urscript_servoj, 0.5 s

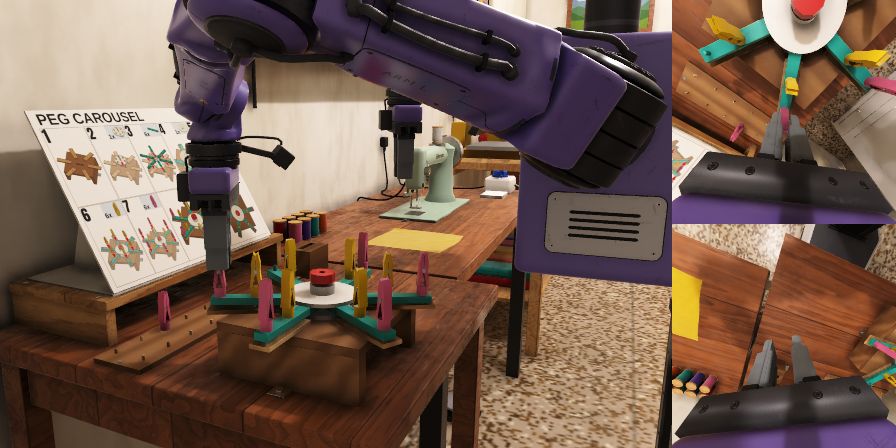R joints 136 72 59 129 -34 -113 64, 380 -261 216, 0 0 -100, -45 89 0, 24. L joints 119 42 59 103 82 89 -128, 501 174 145, 1 0 -100, -43 90 -1, 11. Torso joints 675. Base. Camera 69 793 346, 38 -90 -21, -92 -39 -1
servoj([2.3727, 1.2578, 1.0354, 2.2547, -0.6002, -1.9685, 1.1145]) # right
rq_move(190) # right
servoj([2.0751, 0.7246, 1.0268, 1.8003, 1.4386, 1.5532, -2.2269]) # left
rq_move(225) # left
set_torso([0.675])
set_base([0.000, 0.000, 0.0000])

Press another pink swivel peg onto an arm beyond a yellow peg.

servoj([2.3726, 1.2590, 1.0352, 2.2560, -0.6013, -1.9682, 1.1146]) # right
servoj([2.0687, 0.7280, 1.0231, 1.8056, 1.4335, 1.5432, -2.2199]) # left
rq_move(255) # left
set_base([0.000, 0.000, 0.0003])
